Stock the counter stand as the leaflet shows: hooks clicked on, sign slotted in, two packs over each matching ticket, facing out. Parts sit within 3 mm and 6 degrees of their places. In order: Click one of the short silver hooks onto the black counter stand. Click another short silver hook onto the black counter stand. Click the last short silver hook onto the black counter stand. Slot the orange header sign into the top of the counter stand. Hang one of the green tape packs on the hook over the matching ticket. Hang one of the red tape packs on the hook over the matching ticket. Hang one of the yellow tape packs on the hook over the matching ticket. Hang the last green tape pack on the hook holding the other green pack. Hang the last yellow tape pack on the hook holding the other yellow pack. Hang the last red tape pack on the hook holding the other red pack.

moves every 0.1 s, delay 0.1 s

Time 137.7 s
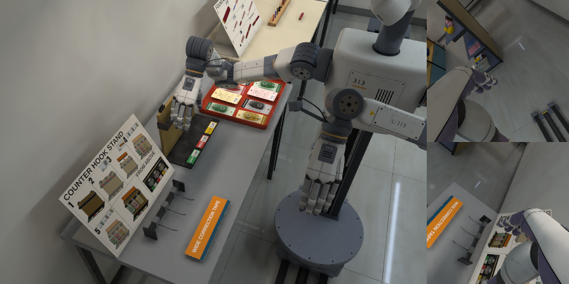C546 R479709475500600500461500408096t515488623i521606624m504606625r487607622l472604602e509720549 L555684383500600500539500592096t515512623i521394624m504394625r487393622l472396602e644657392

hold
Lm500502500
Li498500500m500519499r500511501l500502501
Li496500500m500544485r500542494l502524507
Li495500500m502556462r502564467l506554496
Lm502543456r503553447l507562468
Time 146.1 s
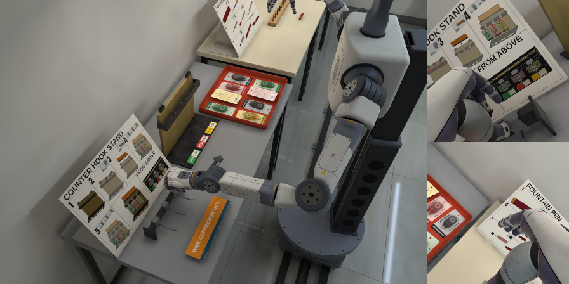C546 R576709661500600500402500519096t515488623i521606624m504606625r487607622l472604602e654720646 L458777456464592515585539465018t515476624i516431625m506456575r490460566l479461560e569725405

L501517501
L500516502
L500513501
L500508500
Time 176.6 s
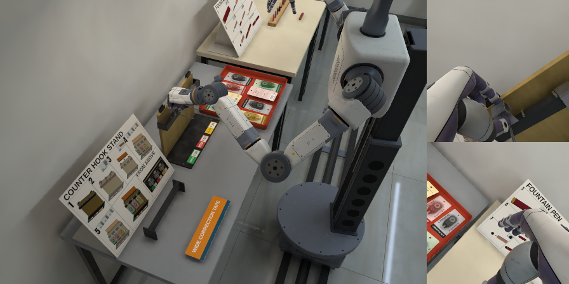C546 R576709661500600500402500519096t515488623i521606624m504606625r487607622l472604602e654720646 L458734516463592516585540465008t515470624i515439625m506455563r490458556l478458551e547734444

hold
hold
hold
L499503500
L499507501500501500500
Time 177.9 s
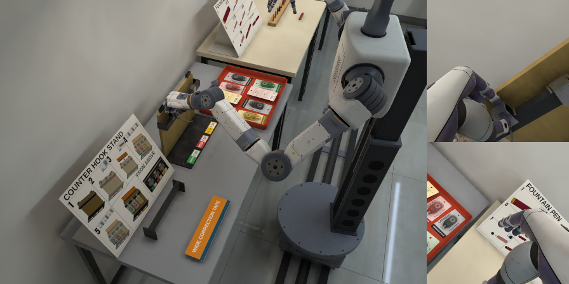C546 R576709661500600500402500519096t515488623i521606624m504606625r487607622l472604602e654720646 L456741517463591516584540464009t515471624i516440625m506455563r490458556l478458551e549736445

L500514500i501508498r500499499l500500499
L500512500
L500508500
hold
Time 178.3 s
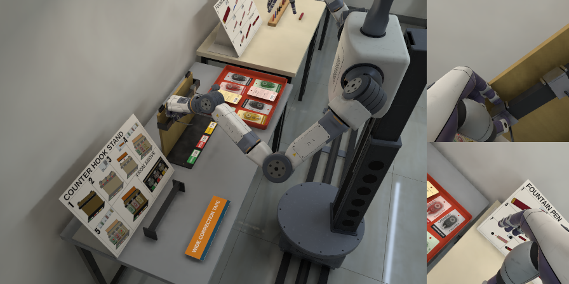C546 R576709661500600500402500519096t515488623i521606624m504606625r487607622l472604602e654720646 L456745517463591517584541464008t515470624i515438626m506455563r490457556l478458551e550737445

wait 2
Lt502482494i503518493m500500501r500500501l501500501
L499504500t503472489i505528487
L499506500t504470488i506529486
L499509500t504469487i506530485
L499513500t503469486i505531484m500500499
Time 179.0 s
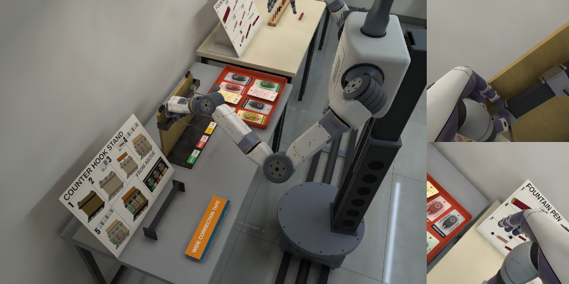C546 R576709661500600500402500519096t515488623i521606624m504606625r487607622l472604602e654720646 L456745517463591517584541464006t515468623i515439625m507455563r490457557l479458551e550738445

L499516500r499500499
L498516500t504471488l500500499
hold
L497508501t504471488i506534483
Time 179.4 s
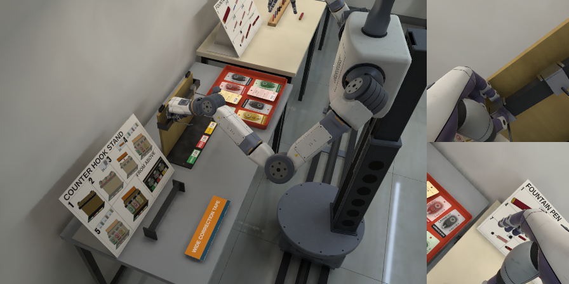C546 R577709661500600500402500519096t515488623i521606624m504606625r487607622l472604602e654720646 L456746516462591517583542464005t515466622i516437626m507455563r490457556l478458551e551738445

L497503501
L497498501
L497495500t503472488i506532484
L498495500t504472488i506531485
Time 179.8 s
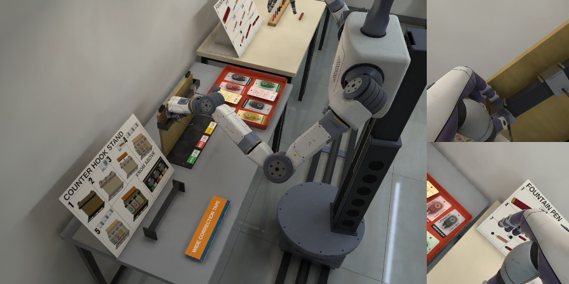C546 R576709661500600500402500519096t515488623i521606624m504606625r487607622l472604602e654720646 L456745517464592516584540464006t515468623i515438625m507455562r489457556l478458551e550738445

Lt503472489i505529487
hold
Lt503473489i505528487
Lt502474490i503527488
Lt502476491i504525489
L499497500i504524490
L500498500t500488497i501513496
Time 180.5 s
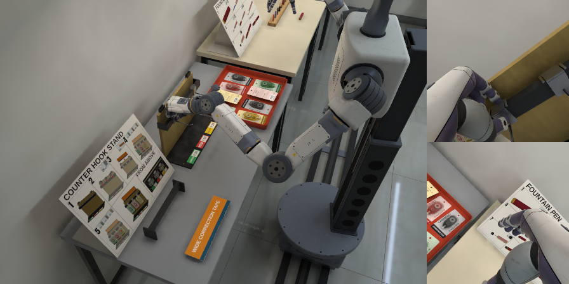C546 R576709661500600500402500519096t515488623i521606624m504606625r487607622l472604602e654720646 L456745517464592516584539464007t515468623i515438625m507455562r489457556l478458551e550737445

L501499499t500499500i501500500
Lt500502500i500498500
L501499499t500503500i500497500
L501495499
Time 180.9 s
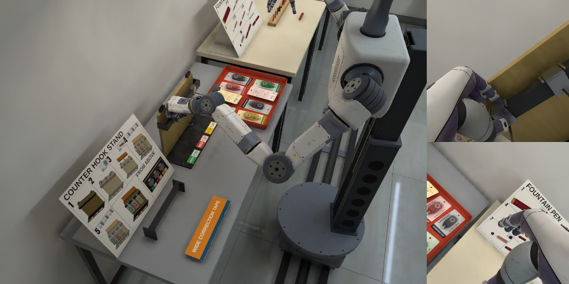C546 R576709661500600500402500519096t515488623i521606624m504606625r487607622l472604602e654720646 L456745516463592516584540464009t515470624i516436626m507455562r489457556l478458551e551738445

L501490499
L502482499t500502500i500498500
L504476499i500498499
L508473497
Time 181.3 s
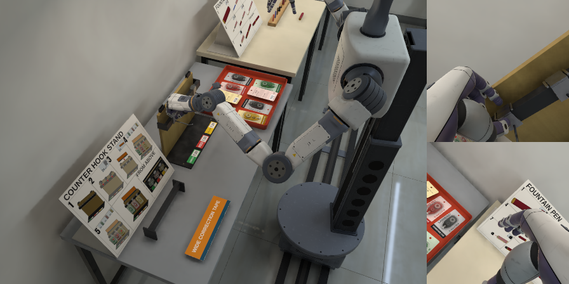C546 R576709661500600500402500519096t515488623i521606624m504606625r487607622l472604602e654720646 L457739516463591517584541464013t515472624i516434626m507455562r489457556l478458551e549736444

L513472494m500501505r500501504l500501504
L516475493m500501506l500501503
L515481494t500501501m500499507r500502507l501502506
L510489496m500500506r500500504l501501503
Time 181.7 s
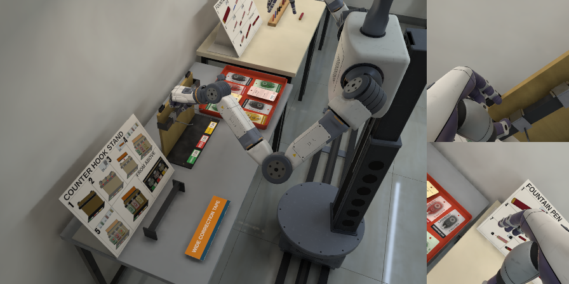C546 R576709661500600500402500519096t515488623i521606624m504606625r487607622l472604602e654720646 L462730514463591517584541464014t515473624i516433625m507456568r490459560l478460554e549734441

L504495498m500500505r500500504
Lm500501504r500500502l500500502
Lr500500502
Lr500500502
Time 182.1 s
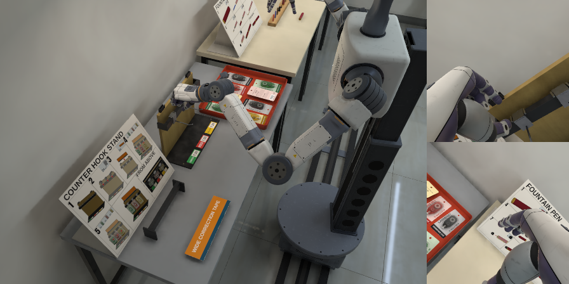C546 R576709661500600500402500519096t515488623i521606624m504606625r487607622l472604602e654720646 L463728513463591516584541464015t515474625i516433625m507457573r490459564l478461558e549734441

Ll501500501
Lt500504501i500494502m499500505
Lt500515502i501482503m498495523
Lt500528500i504472501m497472544r500501501l500500501
Lt501533498i504470498m500448545
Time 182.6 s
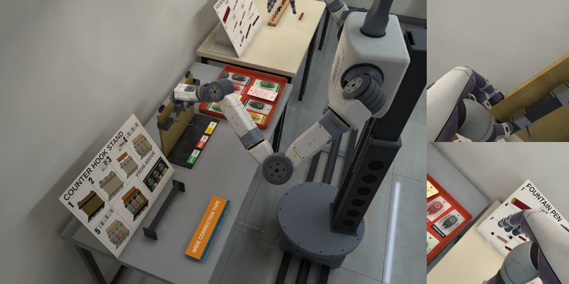C546 R576709661500600500402500519096t515488623i521606624m504606625r487607622l472604602e654720646 L463728513463591516584541464029t515482626i516420628m504456588r490459565l479461559e549734441

Lt501525497i503481497m503447529
Li505489497m501462508
Lm501481500
hold
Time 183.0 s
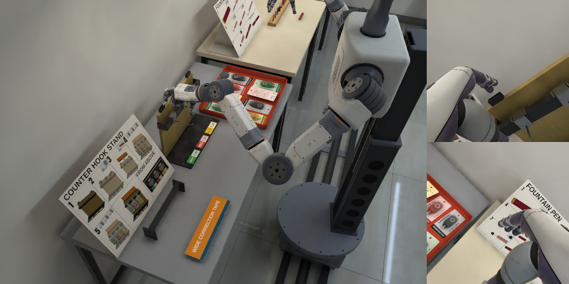C546 R576709661500600500402500519096t515488623i521606624m504606625r487607622l472604602e654720646 L463728513463591516584541464096t515511623i522396625m507399626r490460566l478461559e549734441

L501501499t499495501i501504500m500507500
L504503493501500497500t499484501i500509500m500512500
L508507483501499493500m500512500
L515513467501499489500t500488500m500512500
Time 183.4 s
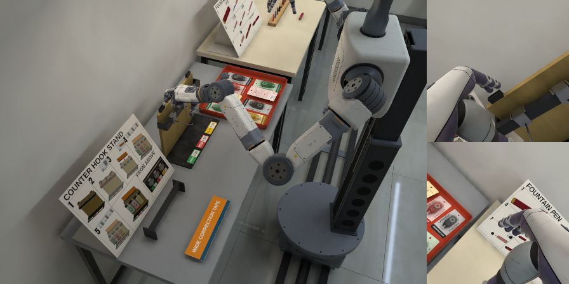C546 R576709661500600500402500519096t515488623i521606624m504606625r487607622l472604602e654720646 L465730511466593517586538465078t515499625i523407627m506405625r490460566l478461559e550734438

L521519453500498487500t500496500i501506499m500505500
L525526442500499487500t500495500i500503500m500505500
L525528438499499489500i500504500m500504500e534495448
L524532436499500491500i500504500
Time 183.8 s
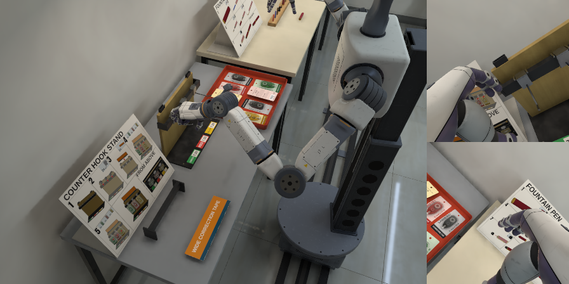C546 R576709661500600500402500519096t515488623i521606624m504606625r487607622l472604602e654720646 L474739491481597517591524466066t515493624i523411626m506413625r490460566l478461559e560734422

L522533435498500492500t501492500m500504500r500500499
L520534436498500493500t500499500m500501500r501500500
L518535435497500493500t500501500
L516536436497501494500
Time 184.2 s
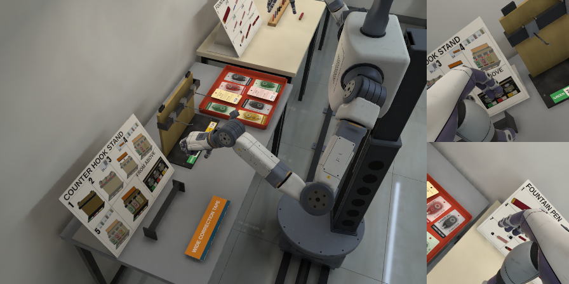C546 R576709661500600500402500519096t515488623i521606624m504606625r487607622l472604602e654720646 L483752465490599514593514466059t515489624i524415626m506416625r490460566l478461559e576729404

L513538437497501494500
L511540437496501494500r499500500
L509542438495501494500
L506543443493501495500
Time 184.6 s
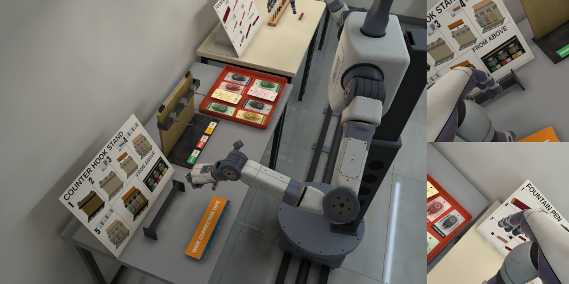C546 R576709661500600500402500519096t515488623i521606624m504606625r487607622l472604602e654720646 L488767441498600509593505464061t515491624i524415626m506415625r490460566l479461559e586721394

L504543450492501495500
L503535464492502496500
L501526477493502497500
L500514489
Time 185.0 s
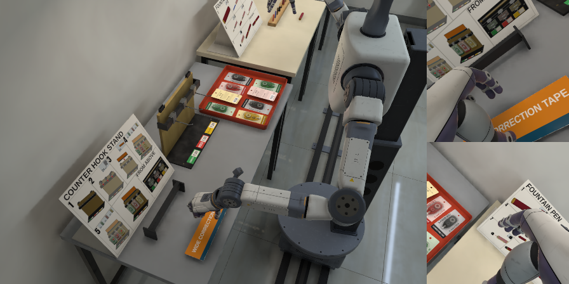C546 R576709661500600500402500519096t515488623i521606624m504606625r487607622l472604602e654720646 L489781425504600500592496462061t515491624i524415626m506415625r490460566l478461559e587721394

L500505496
hold
hold
hold
L500508501
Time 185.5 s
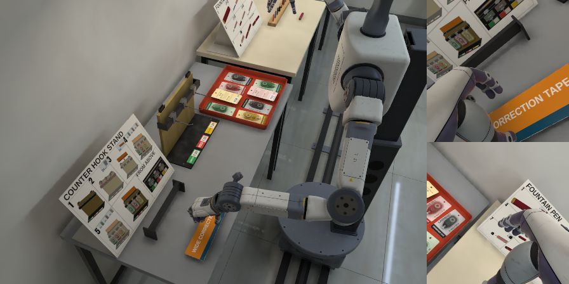C546 R576709661500600500402500519096t515488623i521606624m504606625r487607622l472604602e654720646 L490782424504600498592495461061t515491624i524415626m506415625r490460566l478461559e587721394

L500517501
L501525501
L501525499t500494500i500505500m500506500
L503520499t500488500i500511500m500512500
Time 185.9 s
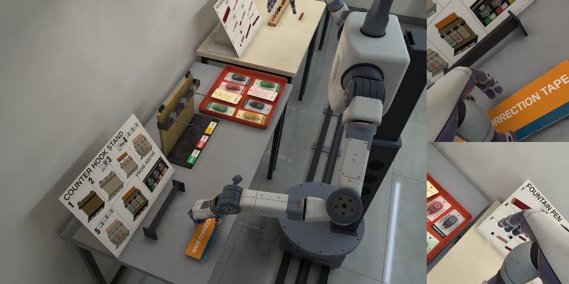C546 R576709661500600500402500519096t515488623i521606624m504606625r487607622l472604602e654720646 L490789424504600498592495461061t515491624i524415626m506416625r490460566l478461559e587725396

L503512499i500511500m500512500
L503505499t500489500i500512500m500499500
L503502499t501494499i500502499m500502499
L503502499i500500499r500500498l501500499
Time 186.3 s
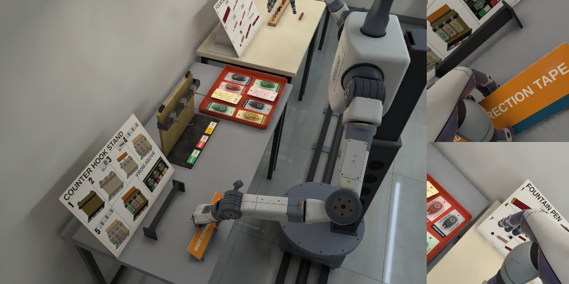C546 R576709661500600500402500519096t515488623i521606624m504606625r487607622l472604602e654720646 L491793424504600498592495462042t515484625i524427626m506426626r490460566l478461559e588725397

L503502499500499499500l501500498
L503502499t501494500i500502500m500505500r500500497
L503501499t500495500m500504500
L503501499499500499500t500495500i500503500l500500499
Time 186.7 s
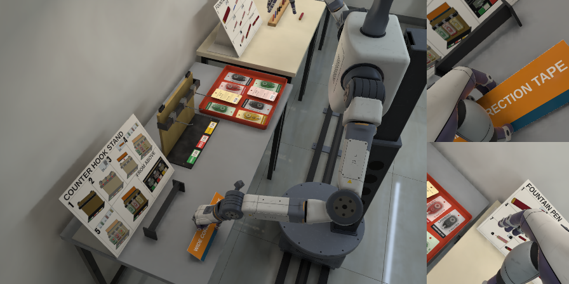C546 R576709661500600500402500519096t515488623i521606624m504606625r487607622l472604602e654720646 L492793423505600498592494462036t515479624i524428625m506429625r490460564l479461558e589725396

L503501499t500495500i500504500m500503500
L503501499t501495500m500503500
L503501498t501495499i500504500m500503500
L503500498500500499500t501494499i499504500m500504500
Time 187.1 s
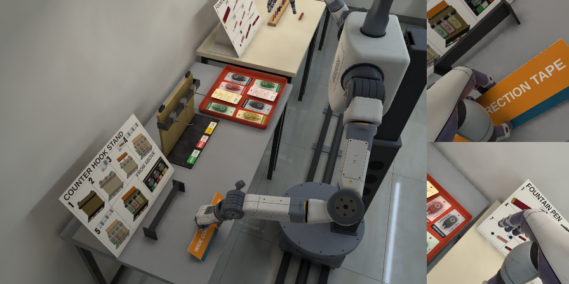C546 R576709661500600500402500519096t515488623i521606624m504606625r487607622l472604602e654720646 L493793423506600497592493462030t515476624i524431625m506432625r490460563l479461557e589724395

Lt500493498i499505499m500504499
L501499500499500497500t500494499i499505499m500504499r500499499
L499498500498500496500t500494499i500506499m500504499l500500499
L498497501498500495500t500494499
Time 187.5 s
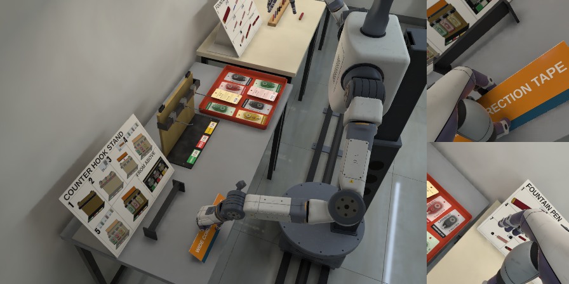C546 R576709661500600500402500519096t515488623i521606624m504606625r487607622l472604602e654720646 L494793422509600496592490462019t515470623i523435625m506437624r490460562l479461557e589724395

L497496501498500494500t500493498i500505499m500503499
L497497502497500493500t500492498i499505499m500504499r500500499
L497497501497500491500t500492498i499505499m500504499
L497498501496500489500i499505499m500504499l501499499
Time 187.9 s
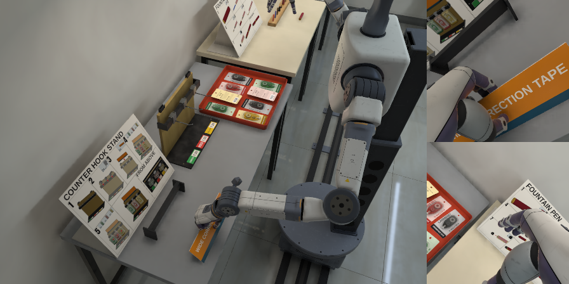C546 R576709661500600500402500519096t515488623i521606624m504606625r487607622l472604602e654720646 L494791423517598493591481463008t515464622i523441624m506442623r490459562l478461556e584724397

L497498501495500488500t501493498i500505499m500504499r500499499
L497499502495500489500t501493498i500504499m500504499
L497498501496500491500t501492498i500504499m500505499l500500499
L498496501t501490497i499505499m499506498r500500499
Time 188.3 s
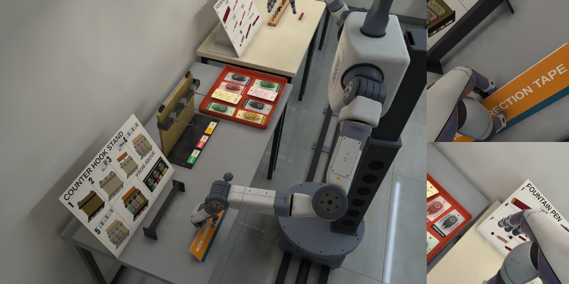C546 R576709661500600500402500519096t515488623i521606624m504606625r487607622l472604602e654720646 L493791423530595488588468464001t515461621i523445623m506444622r490459561l479460555e578724400

L499492500499501498500t501489497i499506499m499507498
L500484500t501487496i499507498m499508497
L500478500t501486495i499507498m500509497
L500478500t501483493i499508497m500509496r500499499l500500499
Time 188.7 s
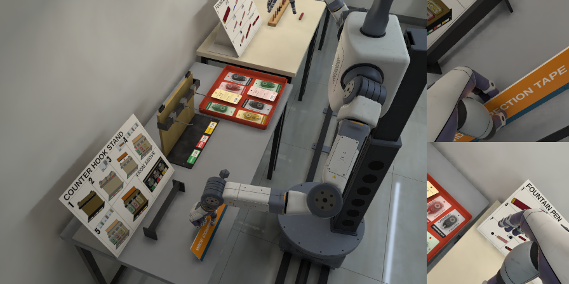C546 R576709661500600500402500519096t515488623i521606624m504606625r487607622l472604602e654720646 L493786423534593486586463464000t515460622i523446624m506447623r490459560l478460554e575723400

L500482500t501482493i499509497m499509496
L500489500t501480492i498510496m499510495
Lt501479491i498510496m499511495r500500499
Lt502477490i498511496m500512494l501499499
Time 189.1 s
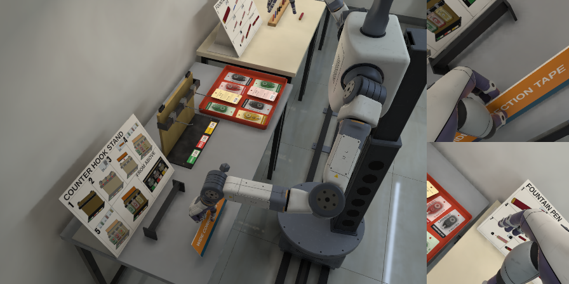C546 R576709661500600500402500519096t515488623i521606624m504606625r487607622l472604602e654720646 L493780423534593486586463464000t515460623i523447624m506448623r490458559l478460554e575721399

Lt502476489i498512495m499513493
Lt502475488i497512495m498514492
L500496502r500499499l500500499
L499488505501499502500t501481492i498509497m502510495r499499498
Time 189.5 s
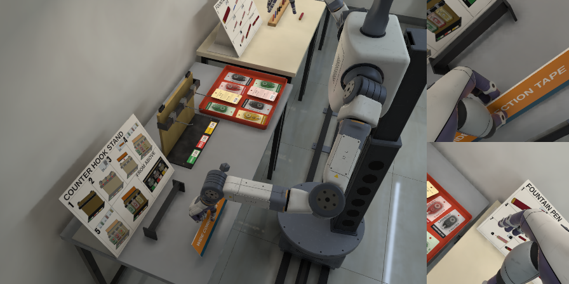C546 R576709661500600500402500519096t515488623i521606624m504606625r487607622l472604602e654720646 L493780423534593486586463464000t515460623i523447624m503449623r490458558l479459553e575721399

L498475513503499505500t500485494i499507497m503507496l500499499
L498463523504498507500t499489496i500506498m503506497l500499499
L496454534505498508500t499491497i500504498m501505497
L494452543505498508500t498493498i500503499m500504498r500500499
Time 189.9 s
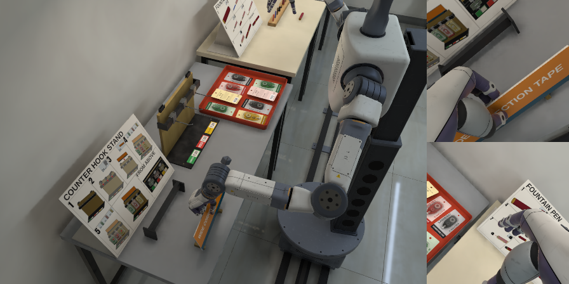C546 R576709661500600500402500519096t515488623i521606624m504606625r487607622l472604602e654720646 L492770429528595490589470465000t515461623i523447625m507449623r489457557l478458551e576718397

L492454549504499507500t498493498
L492458553503499506500t498494498i500502499m500503498
L491461555503500505500t498494498
L490463556503500505500i500501500
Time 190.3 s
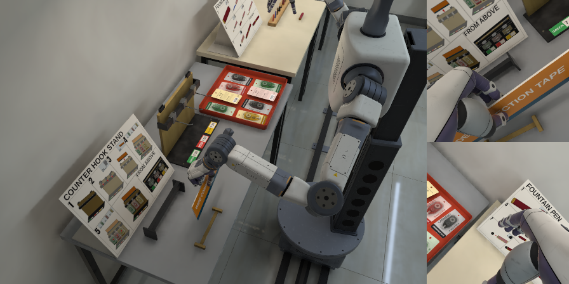C546 R576709661500600500402500519096t515488623i521606624m504606625r487607622l472604602e654720646 L489755446520598494591479465000t515462624i524447625m507449624r490457556l478458551e571719400

L489465557503500505500m499503499
L488466559503500505500i499501500
L487467558502500505500t499494498
L486468560502500505500
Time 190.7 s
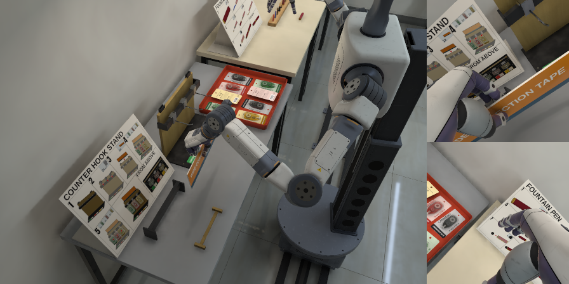C546 R576709661500600500402500519096t515488623i521606624m504606625r487607622l472604602e654720646 L484739470512599498593488464000t514462624i524447625m506448624r490457556l478458551e555722414

L485469560502500504500i500502499
L485472560502500504500
L484473560502501505500
L483475560502501505500
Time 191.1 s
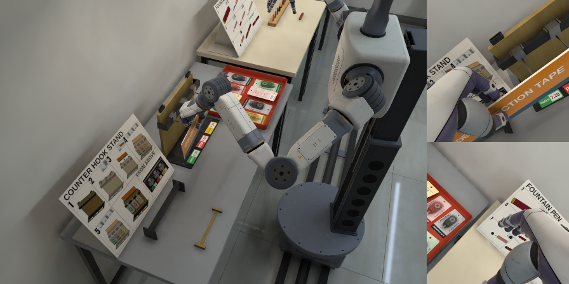C546 R576709661500600500402500519096t515488623i521606624m504606625r487607622l472604602e654720646 L478728494507600501593494464000t515462624i524447625m506448624r490457556l478458551e542720432

L481475561502501505500
L480477561501501505500
L478480562501501506500
L476484561502502506500
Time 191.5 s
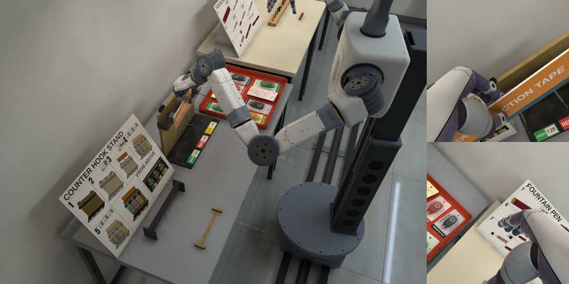C546 R576709661500600500402500519096t515488623i521606624m504606625r487607622l472604602e654720646 L470719517501600502593500463000t515462624i524447625m506448624r490457556l478458551e532714452

L474492556502502506500
L474500548502503506500
L478506535501503506500
L485510520
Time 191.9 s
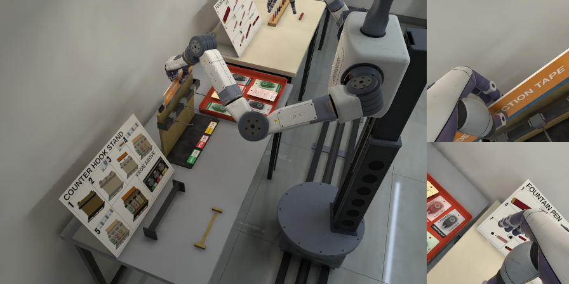C546 R576709661500600500402500519096t515488623i521606624m504606625r487607622l472604602e654720646 L461716536494600504592507460000t515462624i524447625m506448624r490457556l478458551e529709465

L492510508501501503500
L497508501
hold
hold
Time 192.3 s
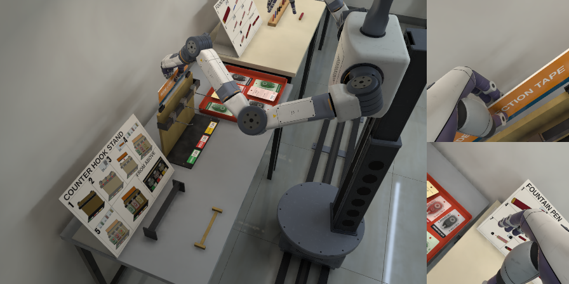C546 R576709661500600500402500519096t515488623i521606624m504606625r487607622l472604602e654720646 L457719542490599505590511458000t515462624i524447625m506448624r490457556l478458551e529709469

hold
L500500501499500498500
L500501501499501496500
L500502501499501496500
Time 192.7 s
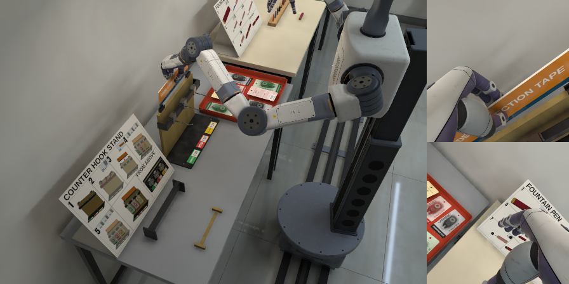C546 R576709661500600500402500519096t515488623i521606624m504606625r487607622l472604602e654720646 L457719542492600504590509458000t515462624i524447625m506448624r490457556l478458551e529708470

L500504501499501496500t500495499
L500504501
L500505500
L500506499
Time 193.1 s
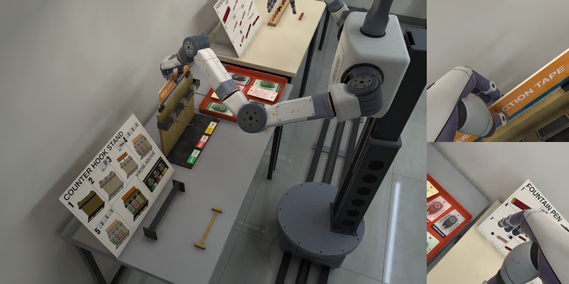C546 R576709661500600500402500519096t515488623i521606624m504606625r487607622l472604602e654720646 L457721542496600504590505457000t515462624i524447625m506448624r490457556l478458551e529708471

L500505499
L500503500
hold
hold
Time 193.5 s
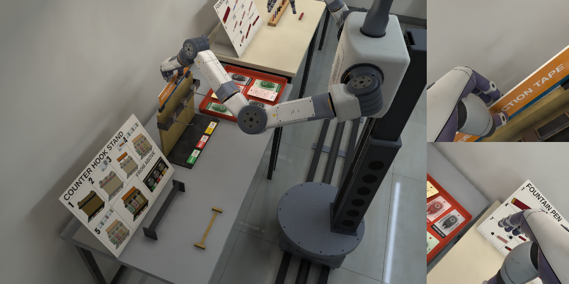C546 R576709661500600500402500519096t515488623i521606624m504606625r487607622l472604602e654720646 L457722542496600504590505457000t515462624i524447625m506448624r490457556l478458551e529709471

hold
L499499499501501498500
L498497499502501496500
L499497498
L500500499500500499500
